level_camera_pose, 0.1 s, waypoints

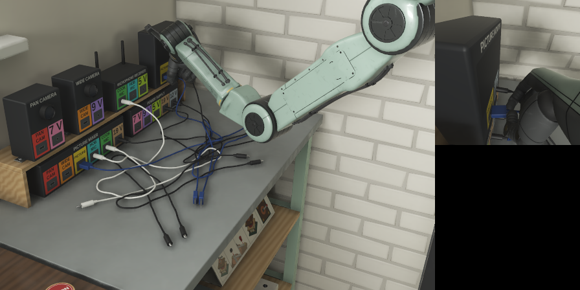R -121 586 1552, -38 87 31, 62 -1 78, 0, tips 17 53 125, 24 68 131, 8 54 76, -13 52 68. Base. Camera 707, 1 46 89, 100 -2 0
R470646638462587531562499578000t500500500i500500500m500500500r500500500 B500500500

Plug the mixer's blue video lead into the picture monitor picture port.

R467646637462587532564499577000t509520487i508469478 B500500499
